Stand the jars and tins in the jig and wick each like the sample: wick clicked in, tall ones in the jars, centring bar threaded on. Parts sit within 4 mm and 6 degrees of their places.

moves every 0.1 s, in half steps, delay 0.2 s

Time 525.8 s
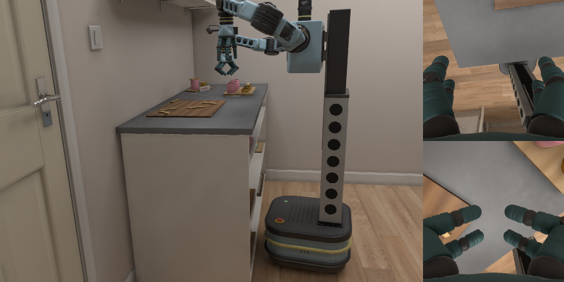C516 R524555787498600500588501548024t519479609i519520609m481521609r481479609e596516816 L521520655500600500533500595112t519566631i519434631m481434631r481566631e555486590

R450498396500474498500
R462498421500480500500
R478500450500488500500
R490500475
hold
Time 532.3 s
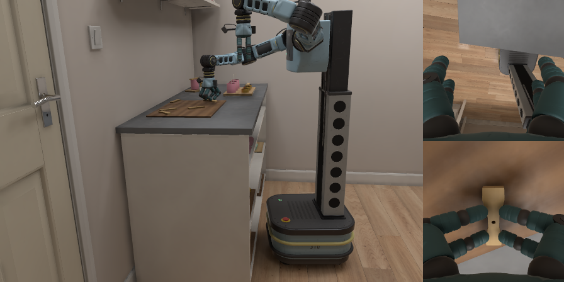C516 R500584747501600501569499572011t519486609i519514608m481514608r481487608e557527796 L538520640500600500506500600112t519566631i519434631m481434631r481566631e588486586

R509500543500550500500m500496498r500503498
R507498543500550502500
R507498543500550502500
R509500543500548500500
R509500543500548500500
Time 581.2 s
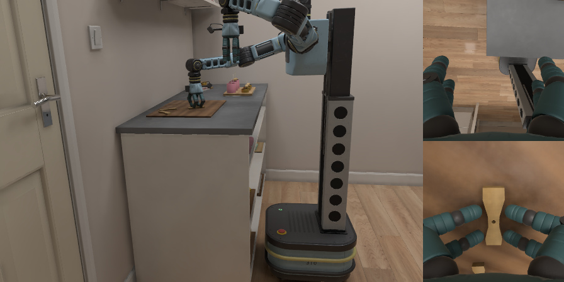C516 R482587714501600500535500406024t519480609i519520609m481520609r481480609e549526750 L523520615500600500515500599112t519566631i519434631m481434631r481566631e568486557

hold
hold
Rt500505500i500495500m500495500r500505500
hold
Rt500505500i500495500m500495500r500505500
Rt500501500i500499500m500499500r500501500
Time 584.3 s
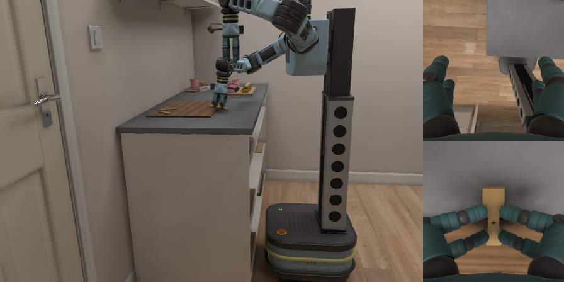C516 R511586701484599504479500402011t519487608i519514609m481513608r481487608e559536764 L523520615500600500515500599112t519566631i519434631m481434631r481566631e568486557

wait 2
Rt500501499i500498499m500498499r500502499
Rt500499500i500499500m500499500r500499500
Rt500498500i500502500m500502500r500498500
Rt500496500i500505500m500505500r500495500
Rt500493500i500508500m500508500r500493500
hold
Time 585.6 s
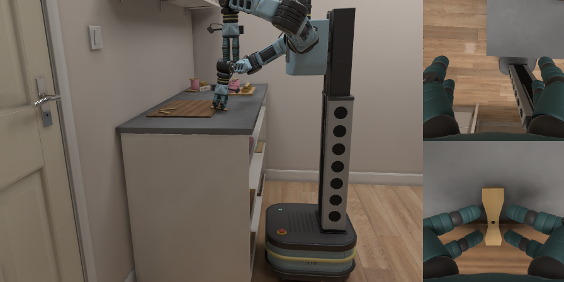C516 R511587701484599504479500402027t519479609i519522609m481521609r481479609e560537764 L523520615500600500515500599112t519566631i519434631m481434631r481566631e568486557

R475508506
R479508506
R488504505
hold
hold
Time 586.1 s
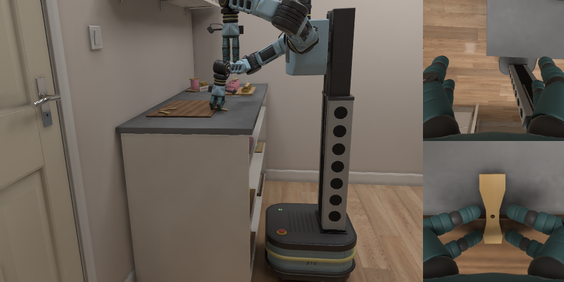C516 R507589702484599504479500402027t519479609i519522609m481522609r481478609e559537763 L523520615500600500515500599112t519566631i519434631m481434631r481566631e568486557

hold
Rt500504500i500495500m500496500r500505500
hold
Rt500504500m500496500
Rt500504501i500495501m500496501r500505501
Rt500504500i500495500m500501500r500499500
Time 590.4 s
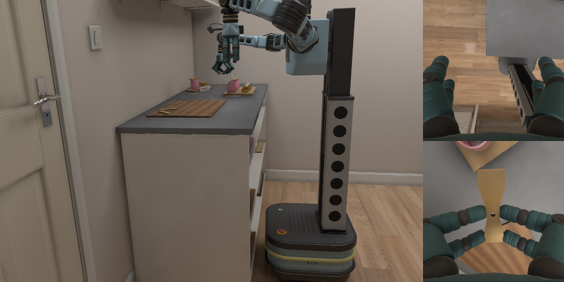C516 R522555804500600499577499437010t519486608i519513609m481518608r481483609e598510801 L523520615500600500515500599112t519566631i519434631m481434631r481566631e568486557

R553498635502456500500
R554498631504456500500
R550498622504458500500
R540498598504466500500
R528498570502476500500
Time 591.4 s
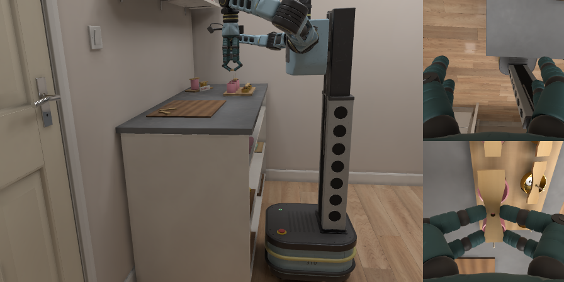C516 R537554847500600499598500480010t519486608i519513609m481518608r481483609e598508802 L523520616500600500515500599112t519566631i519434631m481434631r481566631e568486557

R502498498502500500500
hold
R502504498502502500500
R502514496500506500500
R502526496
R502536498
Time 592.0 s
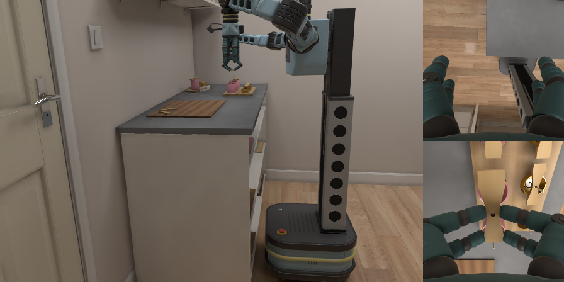C516 R537555847500600500598500481010t519486608i519513609m481518608r481483609e599508802 L523520616500600500515500599112t519566631i519434631m481434631r481566631e568486557

R502540498500502500500
R502538498
R502540498
R502548498
R502552498
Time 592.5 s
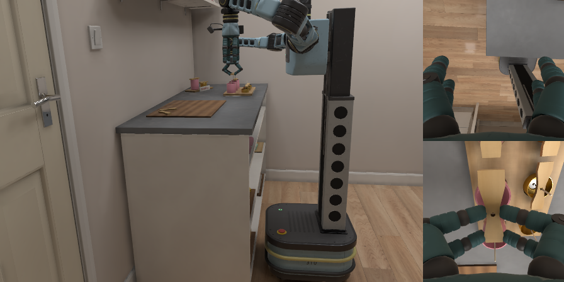C516 R537562847500600500598500478010t519486608i519513609m481518608r481483609e599510802 L523520616500600500515500599112t519566631i519434631m481434631r481566631e568486557

R502546498
R502530498
hold
R502504498
hold
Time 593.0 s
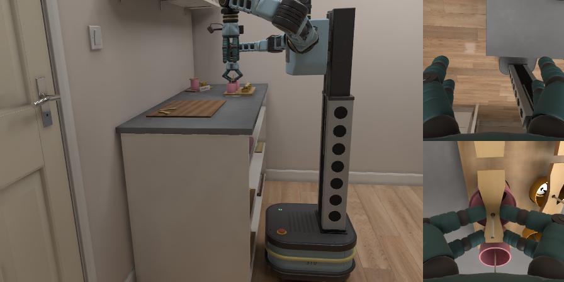C516 R537571847501600500598499478010t519486608i519513609m481518608r481483609e599512801 L523520616500600500515500599112t519566631i519434631m481434631r481566631e568486557

hold
hold
hold
R502498496
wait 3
Rt500501500m500497499r500503498
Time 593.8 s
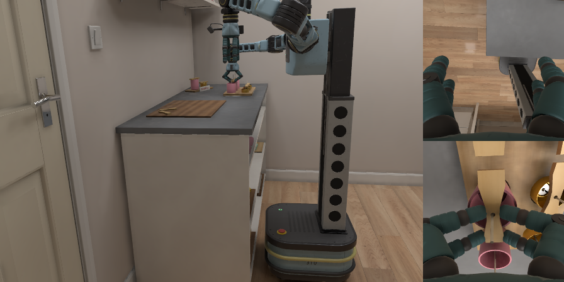C516 R537572847500600500598500478010t519486608i519513609m481518608r481483609e599512801 L523520616500600500515500599112t519566631i519434631m481434631r481566631e568486557

Ri500499500m500499500r500501500
Rt500499500i500501500m500501500r500499500
Rt500497500i500503500m500503500r500497500
Rt500495500i500504500m500504500r500496500
hold
Rt500497500i500505500m500501500r500499500
Rt500498500m500498500
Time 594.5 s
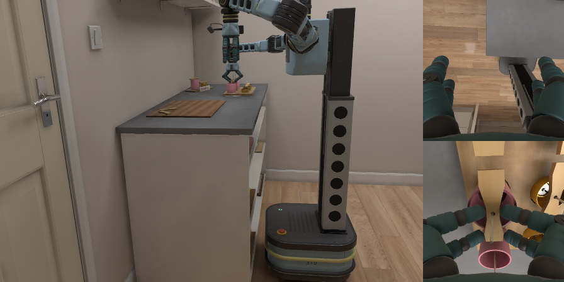C516 R537572847500600500598500478017t519482609i519516609m481521609r481480609e599512801 L523520616500600500515500599112t519566631i519434631m481434631r481566631e568486557

Rm500498500
hold
R500496498i500501500
R500488498
R500476498
R502456498
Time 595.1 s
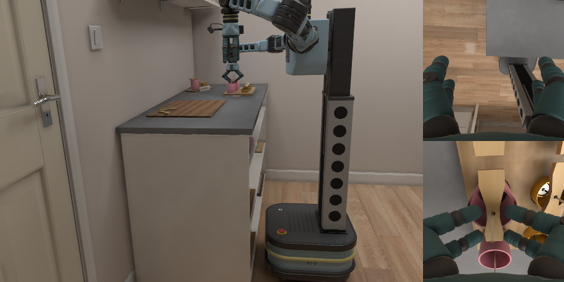C516 R537572847500600500598500478024t519480609i519520609m481520609r481479609e599512801 L523520616500600500515500599112t519566631i519434631m481434631r481566631e568486557

R502438498
R502424496
R501424492500498500500
R498440480500494500500
R495460467500490500500
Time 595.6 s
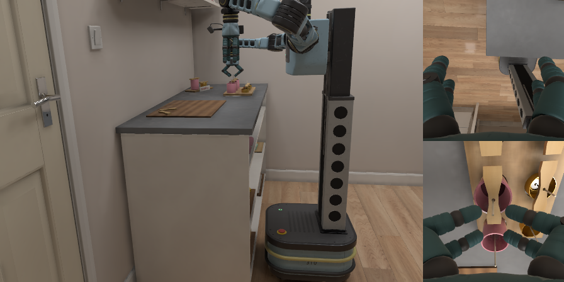C516 R537561847500600500598500478025t519480609i519521609m481520609r481479609e599510802 L523520616500600500515500599112t519566631i519434631m481434631r481566631e568486557

R491478461500486500500
R493490463500484500500
R496496474498472500500
R499498486498456500500
R500498494498438500500
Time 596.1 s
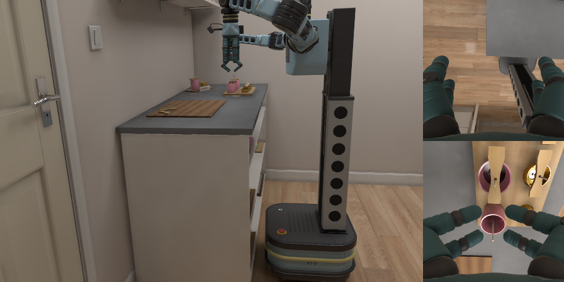C516 R536555841500600501599500486025t519480609i519521609m481520609r481479609e602508802 L523520615500600500515500599112t519566631i519434631m481434631r481566631e568486557

R502498496500424500500
R502498498500414500500
R502500498500408500500
R502500498500406500500
R502498498500404500500
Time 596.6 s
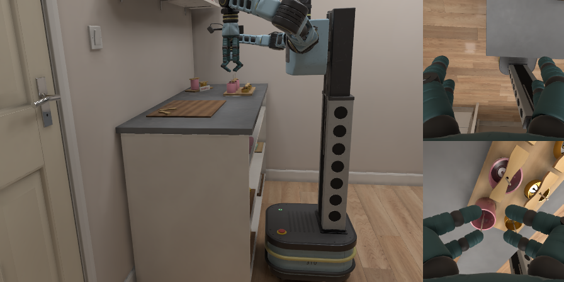C516 R536555840500600500594500534025t519480609i519521609m481520609r481479609e602508802 L523520616500600500515500599112t519566631i519434631m481434631r481566631e568486557

R502498498500408500500
R502498498500412500500
R502498498500422500500
R502498498500432500500
R502498498500454500500
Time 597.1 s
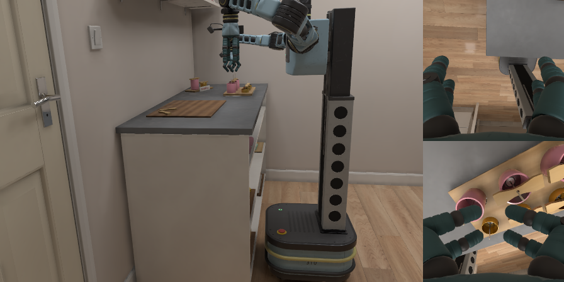C516 R536555840500600500554500584025t519480609i519521609m481520609r481479609e602508802 L523520615500600500515500599112t519566631i519434631m481434631r481566631e568486557

hold
hold
hold
hold
hold
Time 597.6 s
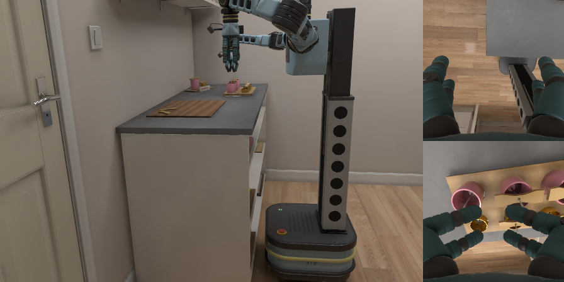C516 R536555840500600500531500595025t519480609i519521609m481520609r481479609e602508802 L523520615500600500515500599112t519566631i519434631m481434631r481566631e568486557

B500502506
B501506517
B502510530
B503514542
B503518552
B504522562
B504524569
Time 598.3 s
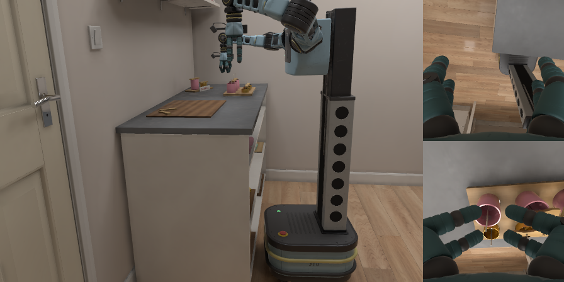C516 R522555829500600500524500597025t519480609i519521609m481520609r481479609e591508797 L527520605500600500508500600112t519566631i519434631m481434631r481566631e576486550

B504526575
R502498498 B504527579
B504528581
B504527581
B504527578
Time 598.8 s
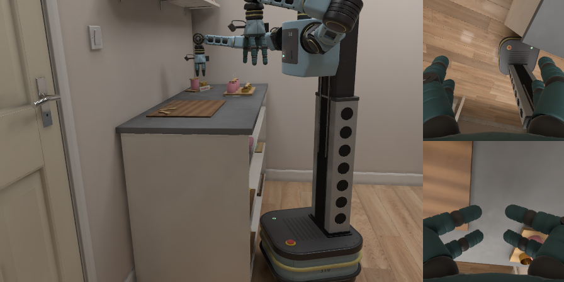C516 R483555787500600500499500600025t519480609i519521609m481520609r481479609e558508773 L544520571500600500483500598112t519566631i519434631m481434631r481566631e605486530

B504525574
B503523567
B503520559
B503517548
B502513537
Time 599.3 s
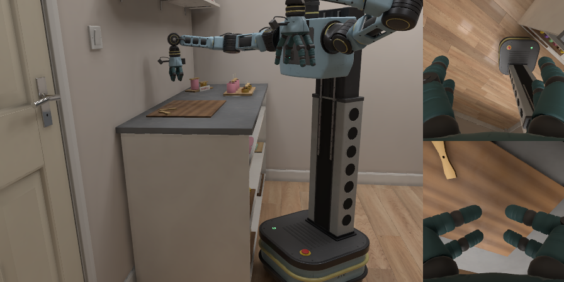C516 R456555737500600501474500597025t519480609i519521609m481520609r481479609e530508740 L569520543500600500459500591112t519566631i519434631m481434631r481566631e641486518

B501509526
B501504513
hold
hold
hold
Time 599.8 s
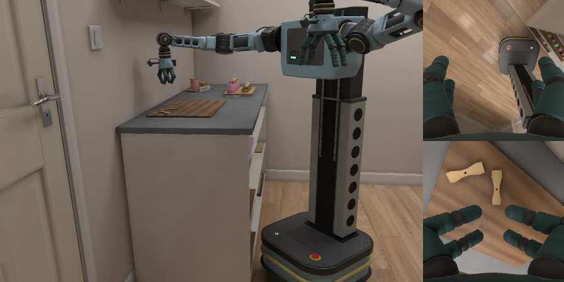C516 R447554706500600501460499592025t519480609i519521609m481520609r481479609e521508722 L586520530500600500446500584112t519566631i519434631m481434631r481566631e659486516

hold
hold
R502508500r500501500
R502524502
R500552504
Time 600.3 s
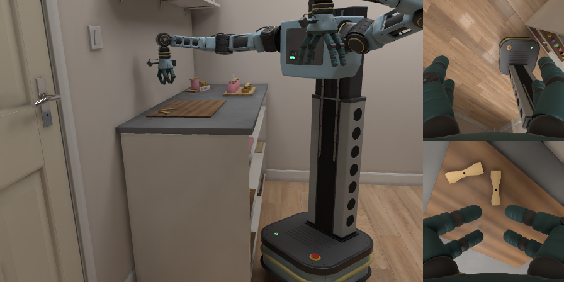C516 R446555706500600500460500592025t519480609i519521609m481520609r481479609e521508722 L586520530500600500446500584112t519566631i519434631m481434631r481566631e658486516

R500576506
R498596506
R500608506
R500610504
R502602502
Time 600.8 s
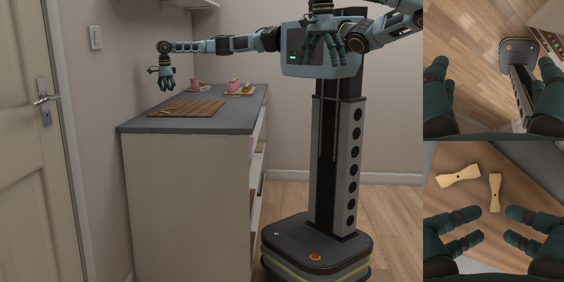C516 R446566707500600500460500592025t519480609i519521609m481520609r481480609e521511722 L586520530500600500446500584112t519566631i519434631m481434631r481566631e658486516

R502580502
R504556502
R502530500
hold
hold
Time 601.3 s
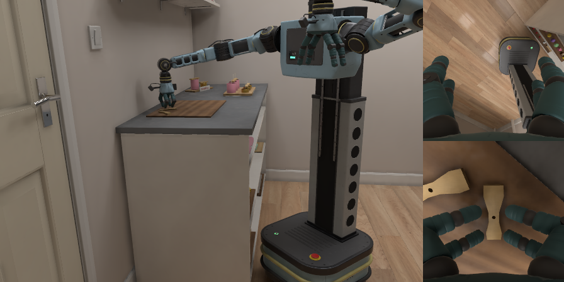C516 R446585708501600500460500592025t519480609i519521609m481520609r481480609e520516719 L586520530500600500446500584112t519566631i519434631m481434631r481566631e658486516

hold
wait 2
Rt500505500i500495500m500495500r500505500
hold
Rt500505500i500495500m500495500r500505500
Rt500502500m500498500r500502500
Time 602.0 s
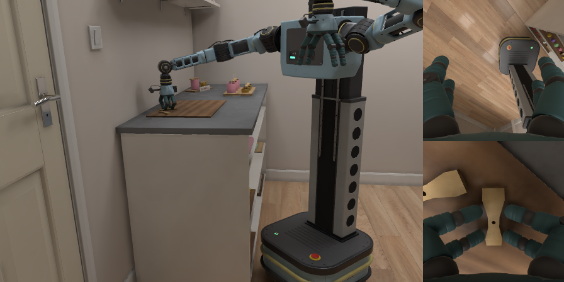C516 R446587708500600500460500592020t519482609i519519609m481518609r481482609e520517719 L586520530500600500446500584112t519566631i519434631m481434631r481566631e658486516

Rt500502499i500496498m500496498r500504498
Rt500502500i500498500m500498500r500502500
Rt500502499i500497498m500497498r500503498
Rt500502499i500496498m500496498r500504498
Rt500503498i500495497m500495497r500505497
hold
Rt500504498i500494497m500494497r500506497
R502496500
R502494500
R504486498500498500500t500503498i500495497m500495497r500505497
R506478494500496500500
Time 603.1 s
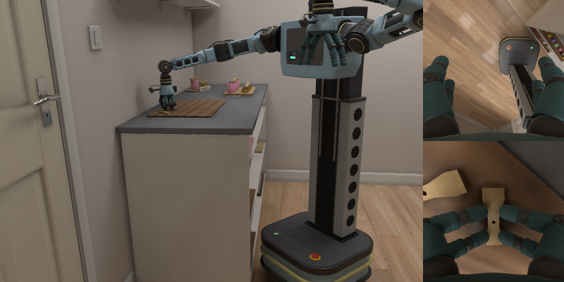C516 R446587708500600500460500592011t519487609i519514609m481514609r481487609e520517719 L586520530500600500446500584112t519566631i519434631m481434631r481566631e658486516

R511478483500486500500r500504497
R518486469500478500500i500496497m500496497
R528494454500466500500t500502499r500504498
R533498444500458500500i500496498
R537498437500450500500
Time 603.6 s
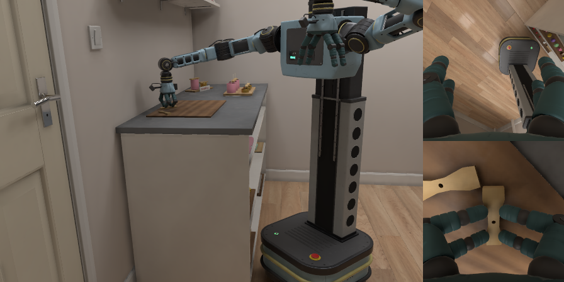C516 R447584705500600501453499588011t519487608i519514609m481514609r481487609e521515721 L586520530500600500446500584112t519566631i519434631m481434631r481566631e658486516

R539498433500448500500m500496498
R539498433498448498500
R539498433498448498500r500503498
R539500433498448498500i500497498m500497498
R539500433500448500500
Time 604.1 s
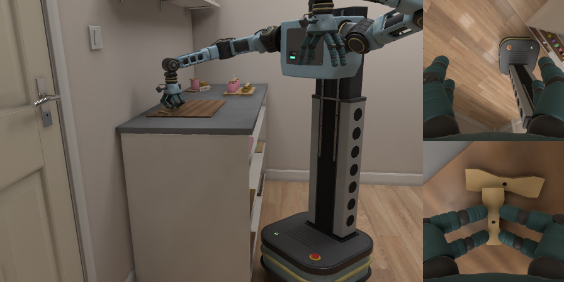C516 R455584692500600501426499567011t519486609i519514609m481514609r481487609e523514724 L586520530500600500446500584112t519566631i519434631m481434631r481566631e658486516

R539500433500448500500
R537500433500450498500
R531502434506456494500
R523504436513464493500
R512504445521476492500
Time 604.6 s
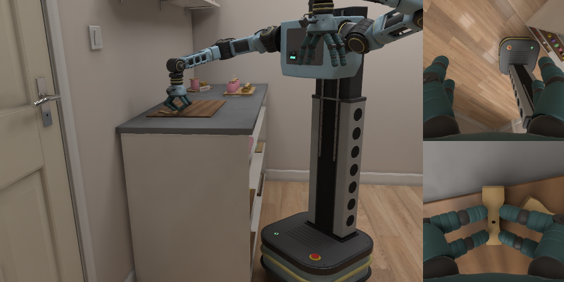C516 R462584679499600501408499539011t519486609i519514609m481514609r481487609e523514723 L586520530500600500446500584112t519566631i519434631m481434631r481566631e658486516

R503506456525488492500
R498512470520496496500
R499516484514500497500
R500514494
hold
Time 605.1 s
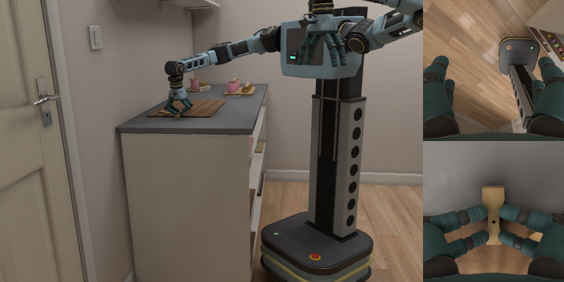C516 R464586669504599515403500522011t519487609i519514609m481514609r481487609e517520714 L586520530500600500446500584112t519566631i519434631m481434631r481566631e658486516

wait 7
Rt500501499i500499499m500498499r500501499
Rt500499500i500500501m500499500r500500501
Rt500498500i500502500m500502500r500498500
Rt500495500i500505500m500505500r500495500
Rt500492500i500509500m500509500r500491500
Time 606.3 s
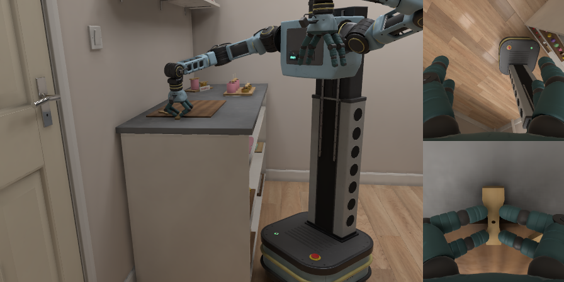C516 R464587668504598517403500523012t519486609i519514609m481514609r481486609e516521712 L586520530500600500446500584112t519566631i519434631m481434631r481566631e658486516

Ri500507500m500507500r500493500
Ri500504500
hold
R502502504
R505504512
R506508521
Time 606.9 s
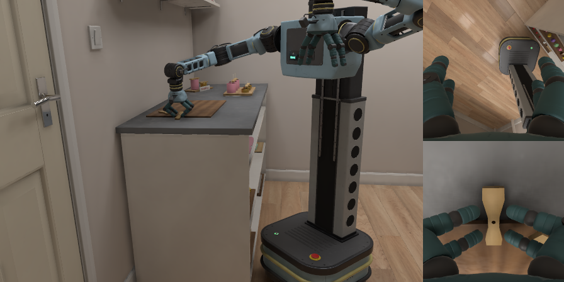C516 R464588668504598517403500523028t519478609i519522609m481522609r481478609e516521712 L586520530500600500446500584112t519566631i519434631m481434631r481566631e658486516

R508508527
R506508525
hold
hold
hold
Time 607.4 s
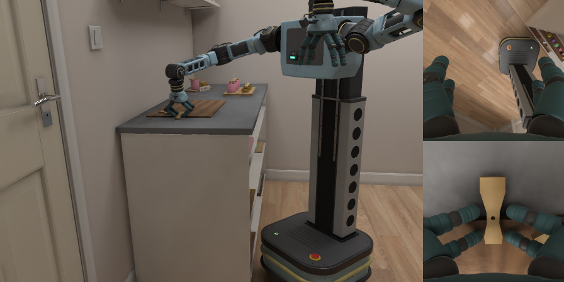C516 R465589671504598517403500523028t519478609i519522609m481522609r481478609e517520714 L586520530500600500446500584112t519566631i519434631m481434631r481566631e658486516

R502500502
Rm500501501r500499501
Rt500505500i500495500m500496501r500504501
hold
Ri500495500m500495500r500505500
Rt500505500i500495500m500495500r500505500
Rt500505500i500495500m500501500r500499500
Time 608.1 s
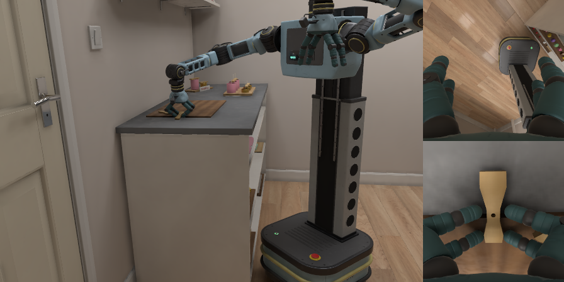C516 R465589672504598517403500523021t519481609i519519609m481519609r481481609e518520715 L586520530500600500446500584112t519566631i519434631m481434631r481566631e658486516

Rt500505500i500495500m500501500r500499500
Rt500505500i500495500
Rt500500499i500499499m500497499r500503499
Rt500501498i500497497m500494497r500506497
hold
Rm500495498r500505498
hold
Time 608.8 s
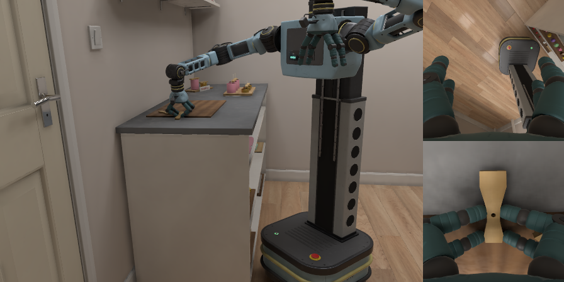C516 R465589673504598517403500523011t519486608i519513609m481518609r481482609e518520715 L586520530500600500446500584112t519566631i519434631m481434631r481566631e658486516

hold
R502490500
R502478500
R502450500
R502424502
R502394500
